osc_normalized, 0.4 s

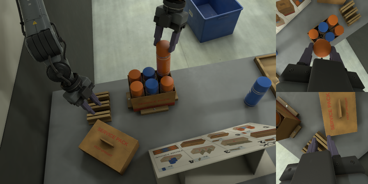R 650 -307 145, 21 27 -94, 78 -62 0, 30. L 533 -16 282, 26 -27 -93, -71 -70 0, 51. Base. Camera 1050 -127 819, -54 -1 -84, 14 98 -10

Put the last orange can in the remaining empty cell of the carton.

[0.000, 0.000, 0.000, 0.000, 0.000, 0.000, 0.36, -0.003, -0.002, -0.063, -0.008, 0.000, 0.000, 0.14, 0.000, 0.000, 0.000]
